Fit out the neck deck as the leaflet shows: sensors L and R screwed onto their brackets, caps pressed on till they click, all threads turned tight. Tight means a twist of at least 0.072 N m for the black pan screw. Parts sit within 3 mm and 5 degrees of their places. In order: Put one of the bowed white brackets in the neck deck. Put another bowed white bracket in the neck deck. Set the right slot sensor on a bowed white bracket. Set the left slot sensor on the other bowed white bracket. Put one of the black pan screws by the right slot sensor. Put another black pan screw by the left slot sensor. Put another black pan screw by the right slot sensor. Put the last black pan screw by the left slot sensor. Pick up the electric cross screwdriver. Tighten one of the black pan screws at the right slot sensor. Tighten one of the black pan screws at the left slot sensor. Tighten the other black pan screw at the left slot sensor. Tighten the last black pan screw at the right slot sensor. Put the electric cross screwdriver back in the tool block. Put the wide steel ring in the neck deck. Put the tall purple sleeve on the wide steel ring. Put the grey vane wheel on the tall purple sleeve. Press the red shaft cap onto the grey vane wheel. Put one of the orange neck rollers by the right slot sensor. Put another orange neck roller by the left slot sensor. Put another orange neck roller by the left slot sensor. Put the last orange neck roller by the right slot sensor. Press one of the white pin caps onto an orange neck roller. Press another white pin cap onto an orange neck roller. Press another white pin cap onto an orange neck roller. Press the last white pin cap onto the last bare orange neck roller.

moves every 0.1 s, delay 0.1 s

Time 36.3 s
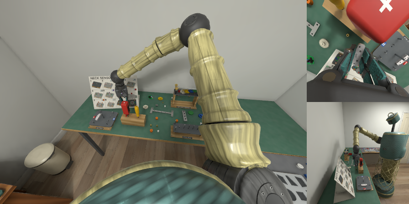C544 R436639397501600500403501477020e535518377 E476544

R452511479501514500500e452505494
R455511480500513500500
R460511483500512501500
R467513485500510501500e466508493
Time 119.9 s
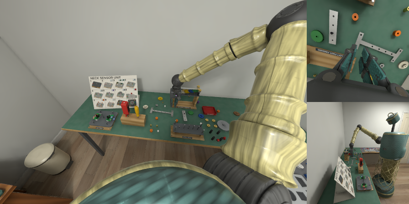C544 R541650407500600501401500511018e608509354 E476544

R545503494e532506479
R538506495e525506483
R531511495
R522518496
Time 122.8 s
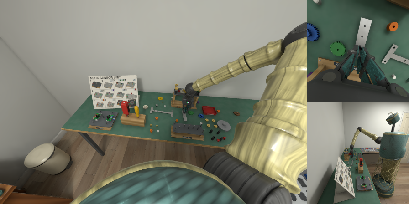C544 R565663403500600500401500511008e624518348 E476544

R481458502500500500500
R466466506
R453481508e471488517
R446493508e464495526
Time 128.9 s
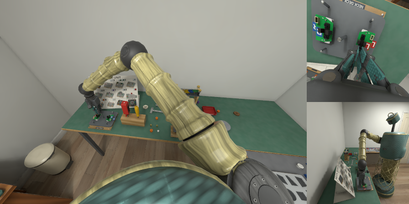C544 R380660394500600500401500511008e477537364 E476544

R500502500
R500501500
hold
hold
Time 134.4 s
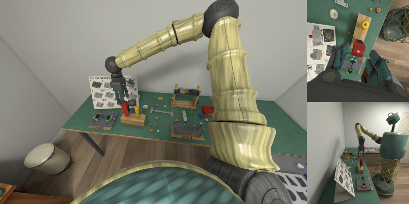C544 R445611380500600500487500401060e556508372 E476544

R499529498e491513508
R500532500
R501532500500500500500
R501529500
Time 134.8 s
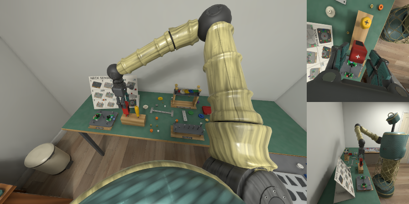C544 R445623380500600500487500401060e553512374 E476544

R500522499e494511506
R499515499
R500508500
R500502500
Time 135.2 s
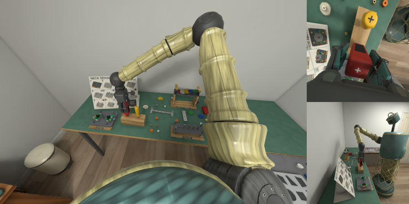C544 R445633380500600500487500401060e550517377 E476544

hold
hold
R500500500500499500460
R500500500500499500460
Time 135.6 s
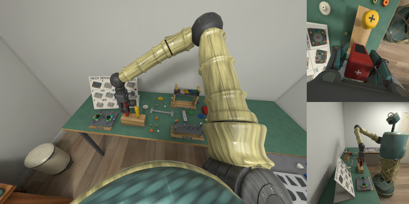C544 R445633380500600500487500401060e550517377 E476544

R500500500500500500460
R500499500500500500460
R499500499500500500490
R499500499500500500490
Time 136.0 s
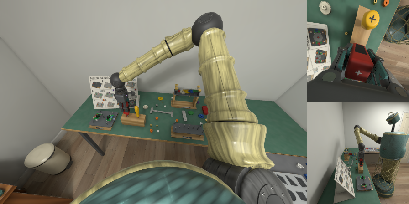C544 R445633380500600500488500401042e550517377 E476544

R500500499500500500490
hold
hold
hold
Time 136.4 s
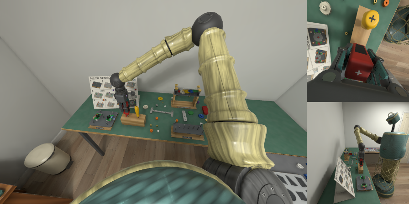C544 R445633380500600500488500401042e550517377 E476544

hold
R499489500
R499476500e507491495
R499460500e511485491
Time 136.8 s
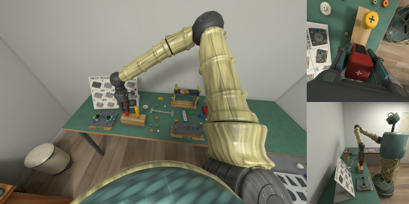C544 R445631380500600500488500401042e550516376 E476544

R498450499e512481489
R489448500e502480489
R476455500e488483491
R461474499e468492496
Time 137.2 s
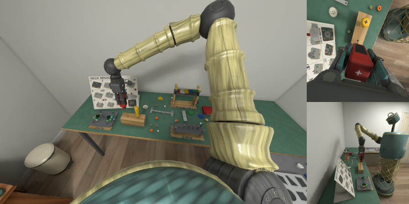C544 R442611380500600500488500401042e553509373 E476544

R449491499e453500500
R445500499e448505501
R447503499e450507500
R454504498e455508499
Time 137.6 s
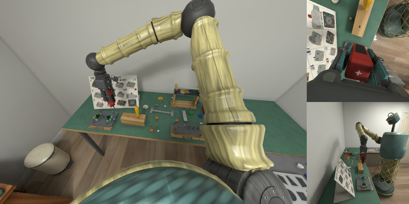C544 R421607379501600499488500401042e536507371 E476544

R461506499e463509499
R470512500e471511500
R479518500e477513502
R488522500e484512503
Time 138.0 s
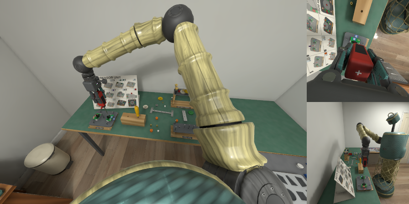C544 R406611379500600500488500401042e519511371 E476544

R494521500e490510503
R498515500e495507502
R500509499e498505502
R501503499
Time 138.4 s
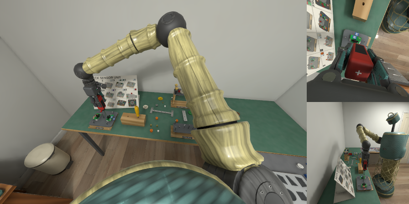C544 R403619379500600500488500401042e514516372 E476544

R501501499
R500500500
hold
hold
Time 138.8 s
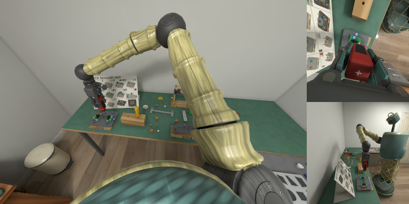C544 R403621379500600500488500401042e514517373 E476544

hold
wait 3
R499502500
R499504500
R499504500
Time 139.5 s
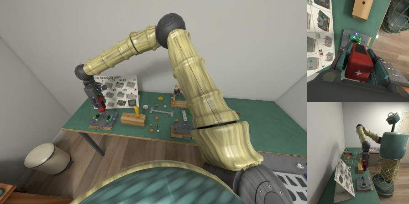C544 R403621379500600500488500401042e514517373 E476544

R499502500
R500500499
hold
hold
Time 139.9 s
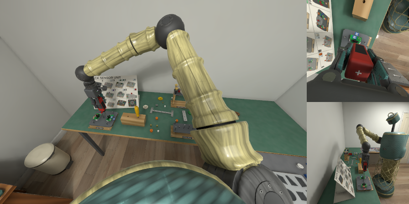C544 R403623379500600500488500401042e513518373 E476544

hold
R500500500
R500503500
R500506499
R500506499
R500508499
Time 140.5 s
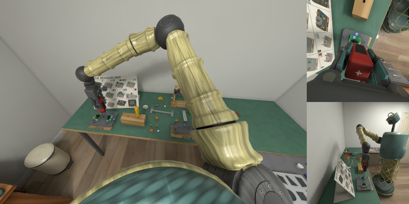C544 R402623379500600500488500401042e513518373 E476544

R500508500
hold
hold
R501509500
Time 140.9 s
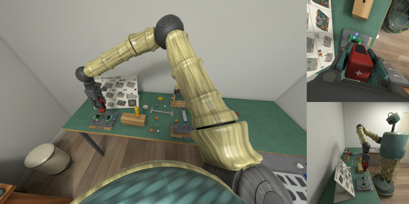C544 R402624379500600500488500401042e512518373 E476544

hold
hold
R500508500
hold
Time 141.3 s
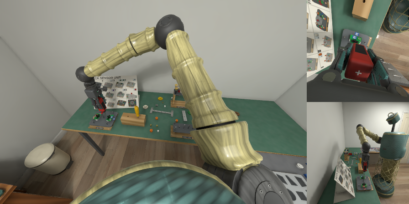C544 R402624379500600500488500401042e512518373 E476544

hold
R500508500
hold
R500508500
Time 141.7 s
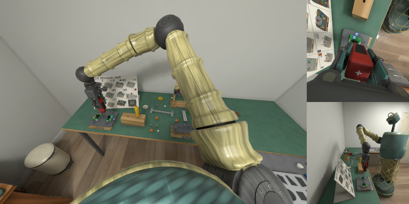C544 R402624379500600500488500401042e512518373 E476544

hold
hold
R501508500
hold
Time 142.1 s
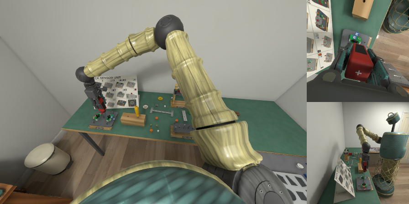C544 R402624379500600500488500401042e512518373 E476544

R501508500
R500509500
hold
hold
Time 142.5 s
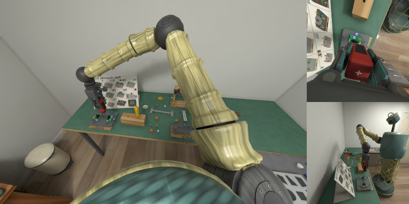C544 R402624379500600500488500401042e512519373 E476544

hold
hold
hold
hold
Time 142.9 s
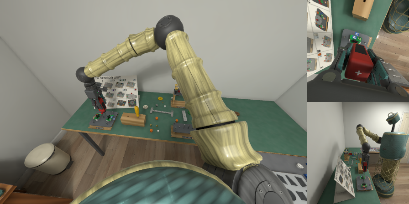C544 R402625379500600500489500401042e512519373 E476544

R501509500
hold
hold
hold
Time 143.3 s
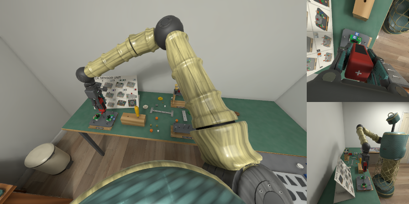C544 R402625379500600500490500400042e512519374 E476544

hold
hold
hold
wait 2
R500499500
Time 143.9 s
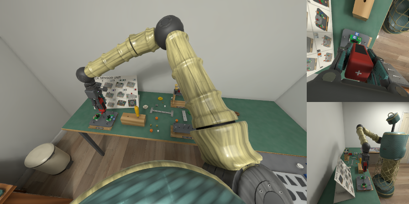C544 R402625379500600500489500401042e512519373 E476544

R499488500
R494470500500502499500e500488494
R487453501e496485491
R473456501
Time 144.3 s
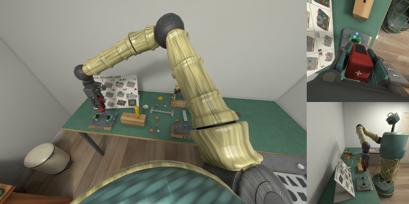C544 R401618379501600499488499401042e513517371 E476544

R462485503
R459501506
R465505505e469515496
R475507502
